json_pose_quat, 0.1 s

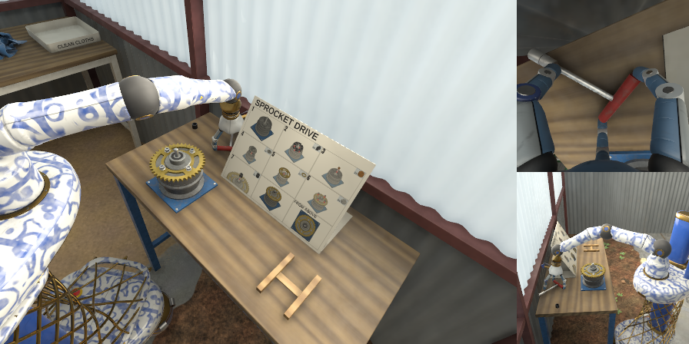R 541 -441 23, 19 1 -98, -98 -10 -19, 118, tips 0 -74 147, 52 27 149, -60 33 148. Base. Camera -305 -621 756, 69 6 -72, 15 -99 7
{"arm": {"position": [0.541, -0.441, 0.023], "rotation": [0.066, -0.740, 0.666, -0.069], "gripper": 0.118, "thumb": [0.000, -0.074, 0.147], "index": [0.052, 0.027, 0.149], "middle": [-0.060, 0.033, 0.148]}, "base": [0.000, 0.000, 0.000]}

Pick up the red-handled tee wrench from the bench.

{"arm": {"position": [0.540, -0.440, 0.023], "rotation": [0.065, -0.739, 0.666, -0.071], "gripper": 0.103, "index": [0.044, 0.027, 0.149], "middle": [-0.051, 0.030, 0.150]}}
